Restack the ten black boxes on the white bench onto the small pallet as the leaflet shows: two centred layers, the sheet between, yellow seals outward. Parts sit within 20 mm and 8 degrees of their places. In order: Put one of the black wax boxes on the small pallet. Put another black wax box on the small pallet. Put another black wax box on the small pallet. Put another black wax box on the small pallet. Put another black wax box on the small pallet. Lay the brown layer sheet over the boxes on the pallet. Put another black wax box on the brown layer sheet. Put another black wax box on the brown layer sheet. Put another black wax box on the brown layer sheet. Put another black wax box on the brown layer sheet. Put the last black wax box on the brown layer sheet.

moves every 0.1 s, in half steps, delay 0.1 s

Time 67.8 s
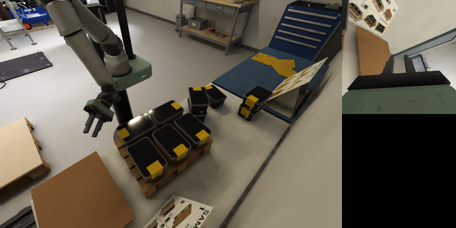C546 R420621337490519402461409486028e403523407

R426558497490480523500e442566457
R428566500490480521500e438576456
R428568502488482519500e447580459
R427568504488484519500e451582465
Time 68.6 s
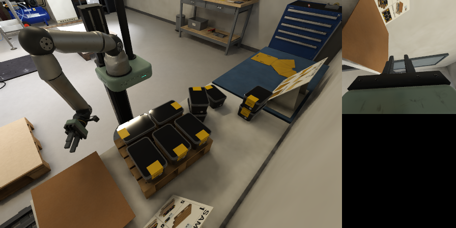C546 R389652338512504401493400495028e381559391

R459590504493494509500
R467590505495496508500
R480574504497496506500
R488554503
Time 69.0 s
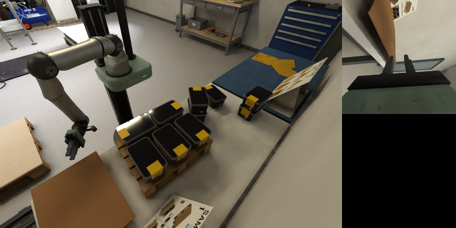C546 R381670339516500401500400500028e376580389

R494532501
R498516500500500500500
R500506500
hold
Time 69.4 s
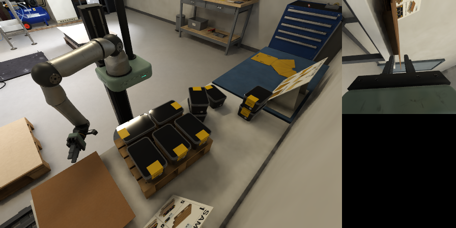C546 R381675339517500401500400500028e376585388

hold
R505500494
R509500489
R518500480
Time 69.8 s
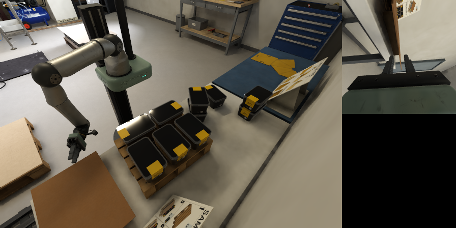C546 R382675338517500401500400500028e376585388

R525500472
R527500468
R525500470e510498495
R520500478
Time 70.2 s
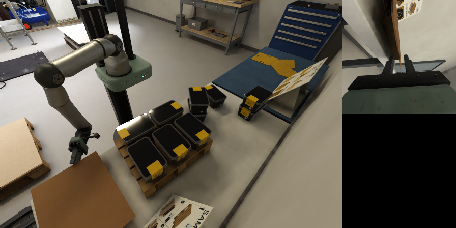C546 R387675331517500401500400500028e380585386

R511500487
hold
hold
R500500500500500500488
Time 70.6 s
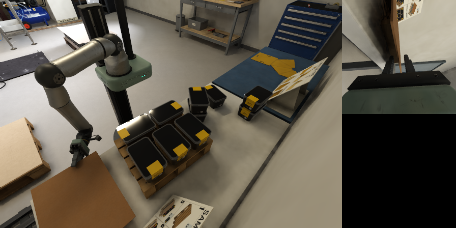C546 R389675330517500401500400500028e381585386

R500500500
hold
hold
R500500500500500500484
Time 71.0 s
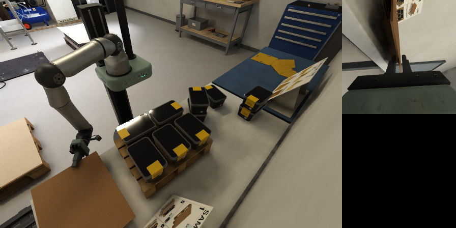C546 R389675330517500401500400500016e381585386

hold
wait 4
R500502500
hold
hold
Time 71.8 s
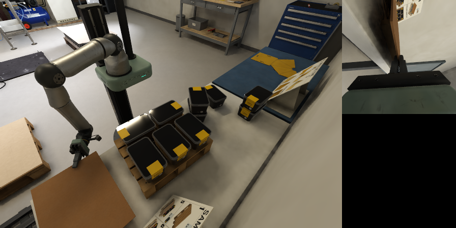C546 R389675330517500401500400500002e381585386

R500488500
R502470500
R506440499500496500500
R512418499498492500500
